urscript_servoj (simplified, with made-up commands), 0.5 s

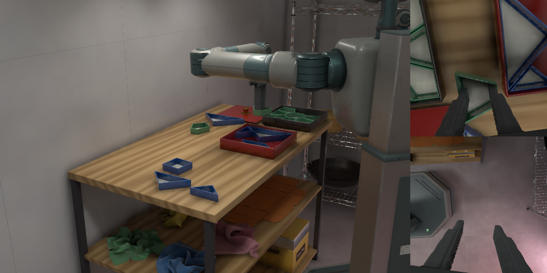R joints 125 65 -109 133 -70 90 32, 421 -320 227, 0 0 -100, 55 -84 0, 52. L joints 88 43 -88 107 -91 92 -71, 582 221 98, -1 1 -100, -71 70 1, 35. Torso joints 627. Base. Camera -1235 878 637, 92 -21 -33, -22 -97 -1
right: servoj([2.1893, 1.1283, -1.9024, 2.3143, -1.2286, 1.5673, 0.5616])
right: rq_move(151)
left: servoj([1.5348, 0.7527, -1.5299, 1.8736, -1.5874, 1.6022, -1.2319])
left: rq_move(186)
set_torso([0.627])
set_base([0.000, 0.000, 0.0000])

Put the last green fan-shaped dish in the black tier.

right: servoj([2.1903, 1.1294, -1.9019, 2.3150, -1.2270, 1.5676, 0.5615])
left: servoj([1.5354, 0.3613, -1.5225, 1.4926, -1.6034, 1.6010, -1.2301])
left: rq_move(170)
set_base([0.000, 0.000, -0.0002])
